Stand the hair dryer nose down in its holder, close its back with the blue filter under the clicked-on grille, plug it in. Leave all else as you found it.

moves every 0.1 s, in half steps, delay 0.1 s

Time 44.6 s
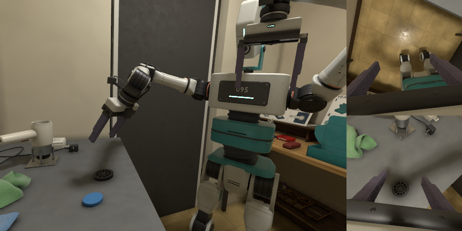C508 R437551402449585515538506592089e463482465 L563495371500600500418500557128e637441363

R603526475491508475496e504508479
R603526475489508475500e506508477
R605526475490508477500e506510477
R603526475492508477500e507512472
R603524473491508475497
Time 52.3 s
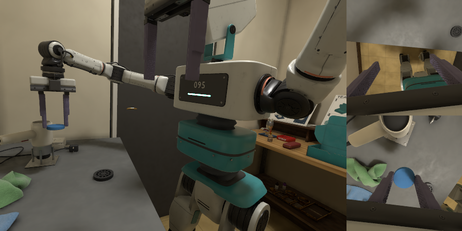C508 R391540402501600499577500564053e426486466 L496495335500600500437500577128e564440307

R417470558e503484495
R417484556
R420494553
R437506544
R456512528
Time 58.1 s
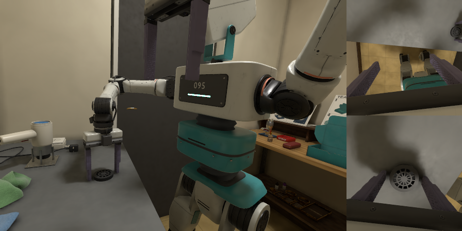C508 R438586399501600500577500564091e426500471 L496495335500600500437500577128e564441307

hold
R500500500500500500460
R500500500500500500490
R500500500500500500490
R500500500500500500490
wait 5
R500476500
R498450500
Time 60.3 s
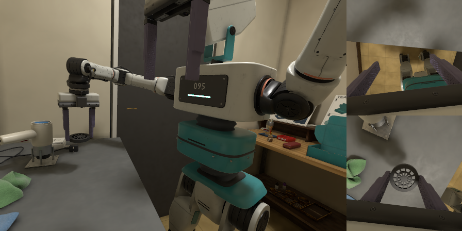C508 R409552407494599508577499564070e428488475 L496495335500600500437500577128e564441307

R416444521508500509500
R416448521507500507500
R411458522505500507500
R409470523505500505500
R409486523
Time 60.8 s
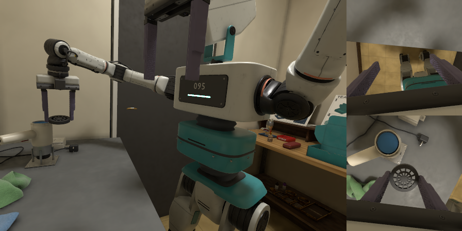C508 R385537413489598514577499564070e428483469 L496495335500600500437500577128e564441307

R412500522
R434514516501500504500
R459520509
R480516504
R494506501
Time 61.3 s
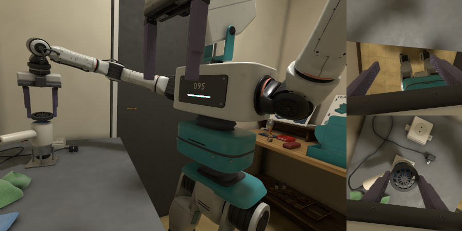C508 R366537419488598516577499564070e426483461 L496495335500600500437500577128e564441307

hold
hold
R500510498e500496502
R500518498498500498500
R500516500
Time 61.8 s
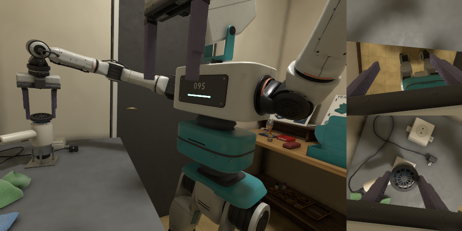C508 R365539419487598516577500564070e426483461 L496495335500600500437500578128e564441307

R500510500
R498504500
R498502502
R497500505
R497500505
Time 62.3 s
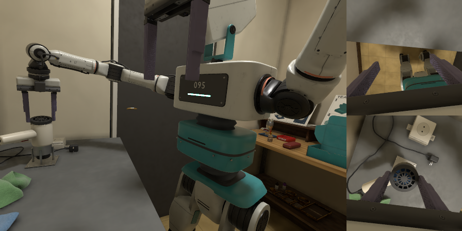C508 R365541419488598515577500564070e426484462 L496495335500600500437500577128e564441307

R498502502497500496500
R498504500493500493500
R500504500488500492500
R500504500488500492500
R500502500490500492500
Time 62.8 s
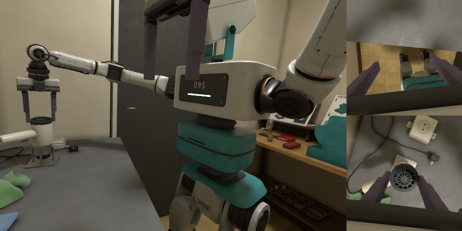C508 R365542419492599510577500564070e426485462 L496495335500600500437500577128e564441307

R500502500490500492500
R500504500490500492500
R500506500490500492500
R500508500
R500514500498500498500
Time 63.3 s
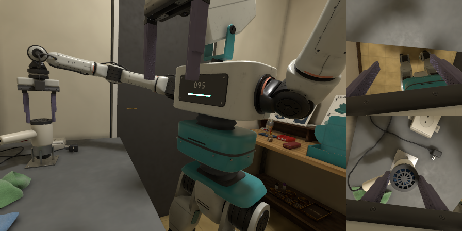C508 R365543419500600500577500564070e425486462 L496495335500600500437500577128e564441307

R500520500
R500526500
R500532500
R500536500
hold
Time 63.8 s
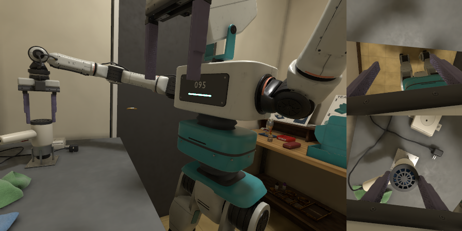C508 R365543419500600499577501564070e425487462 L496495335500600500437500577128e564440307

hold
R500526500
R500516500
R500508500
R500500500
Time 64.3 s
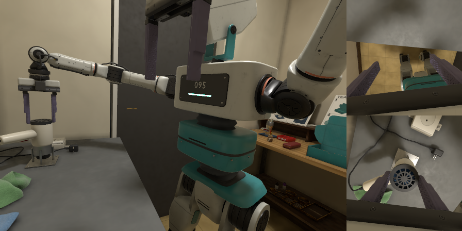C508 R365543419500600499577501564070e425487463 L496495335500600500437500577128e564441307

R500496500
R502492500
hold
hold
hold
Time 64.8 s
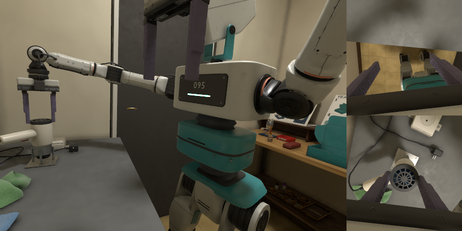C508 R364543419500600499577500564070e425487462 L496495335500600500437500577128e564441307

hold
R502500502
R502502502500500498522
hold
R502500500
R502500500502500500500
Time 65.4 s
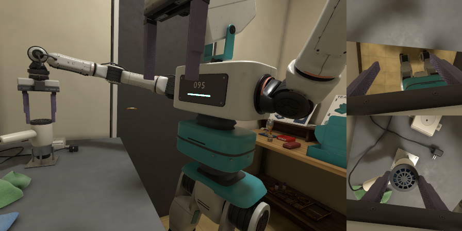C508 R364543419501600499577501564070e425487463 L496495335500600500437500577128e564441307

hold
hold
hold
hold
R501478504
R504460511498502498494
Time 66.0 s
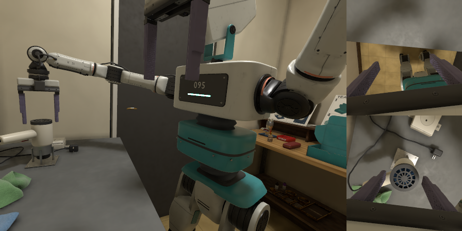C508 R365543419501600499577500564092e425487462 L496495335500600500437500577128e564441307

R513468538491506494500
R523488569484512489488
R527502583479514485500
R529512582477514486493
R527536570479512485500
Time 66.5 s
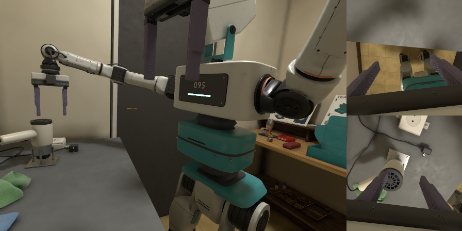C508 R369537432507599488581501558080e429487475 L496495335500600500437500577128e564441307

R522560557479512485494
R516576546481512485500
R515580540481512487494
R514578534484510489500
R512572532486510490497
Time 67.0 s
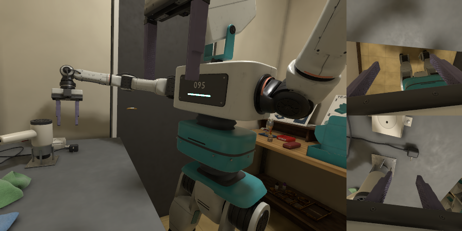C508 R375554448517593468588501548061e435496492 L496495335500600500437500577128e564441307

R509556525488508492500
R506538519491506496500
R503520508
R500506502
hold
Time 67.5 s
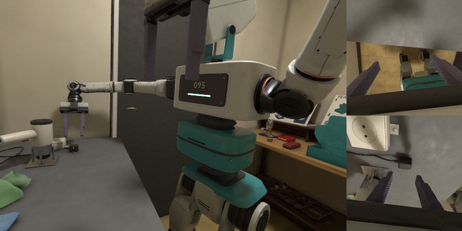C508 R377567454520588457591500542058e438500495 L496495335500600500437500577128e564441307

hold
R500520500
R500540500500498498500
R498548502
R498546500500498500497
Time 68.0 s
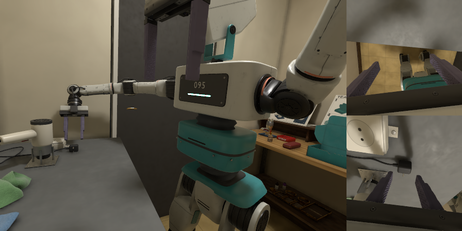C508 R377573454521588458590499543058e437501494 L496495335500600500437500577128e564441307

R500540500
R500530500
R498518502
hold
R500500500
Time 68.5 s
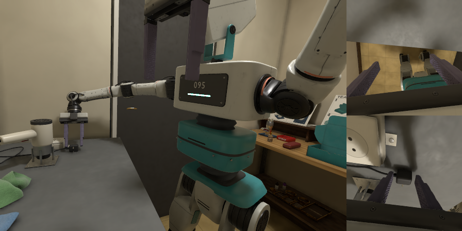C508 R377581454521588458590499544055e435504491 L496495335500600500437500577128e564441307

R500498500500500500460
R500500500500500500460
R500500500500500500460
hold
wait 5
R507484493500504502500
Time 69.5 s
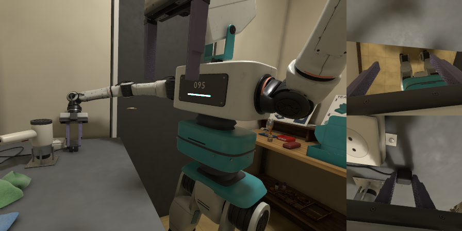C508 R377581454521588458590499544039e435504491 L496495335500600500437500577128e564441307

R515470483500510502500
R534476465500518500500
R553490446498524500500
R564496436498526500500
R565498433498526498500
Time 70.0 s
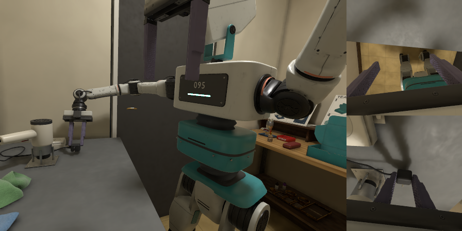C508 R386577444513589456596501529039e443501502 L496495335500600500437500577128e564441307

R560504440498524498500
R550508450498520498500
R529518470500512498500
R510526490
R502518498
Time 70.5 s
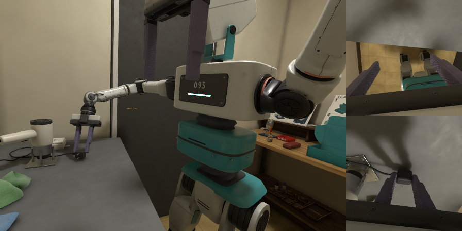C508 R398579432505589454599501512039e450499509 L496495335500600500437500577128e564441307

R500506500500500500521
hold
hold
hold
hold
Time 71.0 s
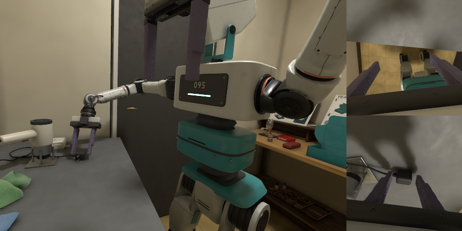C508 R398581432505588454599500512060e450499509 L496495335500600500437500577128e564441307

hold
R500500502487500498500
R501498504475500496500
R501498506464502494500
R501496506456502494500
R499498506452502494500
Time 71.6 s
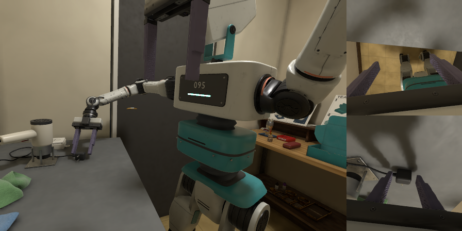C508 R398581432508579440599499512060e452499510 L496495335500600500437500577128e564441307

R498500502450502495500
R499502496450500495500
R497502494455500496500
R497502494465502498500
R497502496475502498460
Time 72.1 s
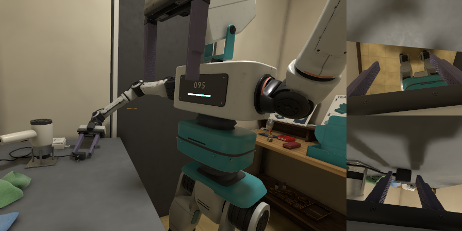C508 R398581433510545411599499511060e448503506 L496495335500600500437500577128e564441307

R499500496486500501460
R500500498496500501460
R500498500500500500460
R500498500500500500490
R500498500500500500490
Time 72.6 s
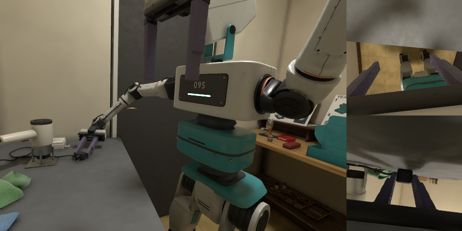C508 R398582432510534406599501511039e445506503 L496495335500600500437500577128e564441307

R500500500500500500490
hold
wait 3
R500478500511498502500
R500454502521496504500
R494440509532494508500
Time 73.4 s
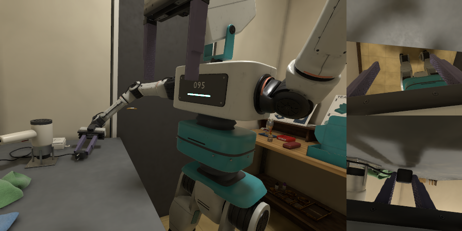C508 R398578432510539409599501512039e446505505 L496495335500600500437500577128e564441307

R480438516541492511500
R460452526545490512500
R445470534545490514500
R438482538545492514500
R434486538547492514500
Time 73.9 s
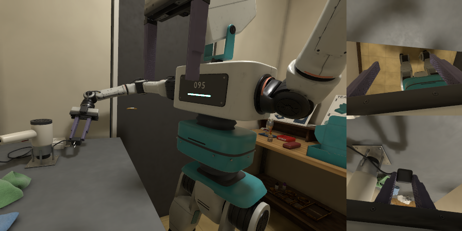C508 R390566438511569429598506520039e451499510 L496495335500600500437500577128e564441307

R433490536547492514500
R433492536547492514500
R435492536547492514500
R437492534547492514500e454488439 Le498500500
R437494534547490514500
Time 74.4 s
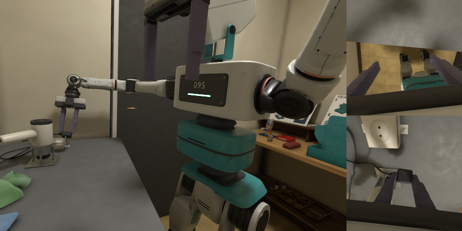C508 R372562449504594466595507530039e440500498 L496495335500600500437500577128e564441307

R435494534547490514500
R437498534549490513500
R439500531549490513500
R443504531545492514500
R450510527539492511500
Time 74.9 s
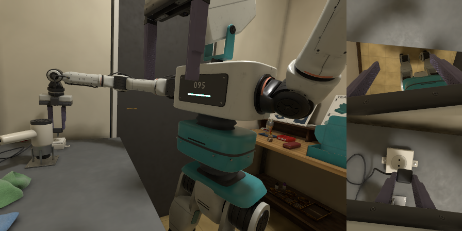C508 R353560459492599513592502540039e429496479 L496495335500600500437500577128e564441307

R469524518526494508500
R487534506
R496524503
R500508500
hold
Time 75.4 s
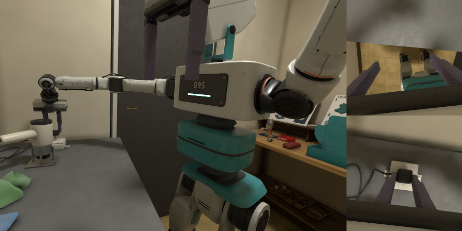C508 R347565462487595528590500543039e426498470 L496495335500600500437500577128e564441307

hold
R502504498502498502500
R502508498
R500510498
R500512500
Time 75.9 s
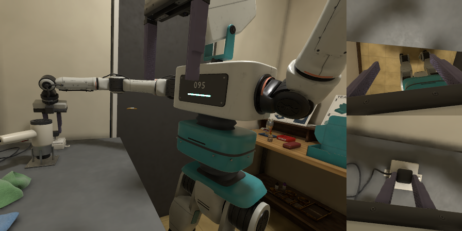C508 R347567462486595529590500544039e426499470 L496495335500600500437500577128e564441307

R500516500
R500518500
R502520500
R502526500
R500528500
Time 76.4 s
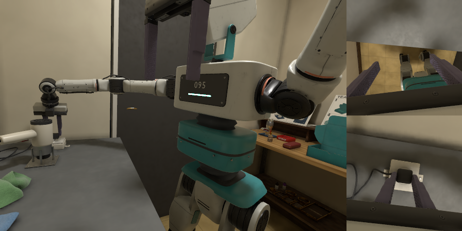C508 R347570462485595529590501544039e426500470 L496495335500600500437500577128e564441307

R500530500
R500538500
R500542500
R500538500
R500536502
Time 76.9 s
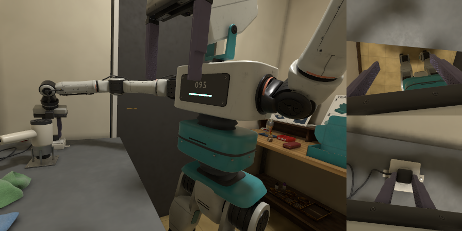C508 R347572461485594531590501543039e426501469 L497495335500600500437500577128e564441307

R500526502
R500516500
R500510500
R500502500
R500500500
